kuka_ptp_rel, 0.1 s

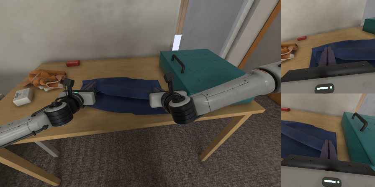R joints 100 47 -120 131 -163 81 -70, 547 -203 824, 88 -9 -46, -11 -99 0, 4. L joints 69 40 -87 103 -3 -47 85, 673 100 823, 92 -26 -28, -27 -96 1, 3. Torso joints 202. Base. Head -14 41. Camera 152 -21 1179, 73 -19 -66, -25 -97 0

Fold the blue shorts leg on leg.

R: PTP_REL {A1 -0.10, A2 0.02, A3 0.00, A4 0.02, A5 0.03, A6 -0.10, A7 0.08}
R: GRIP(0.9)
L: PTP_REL {A1 -0.12, A2 0.09, A3 0.01, A4 0.03, A5 -0.15, A6 0.07, A7 0.07}
L: GRIP(0.0)
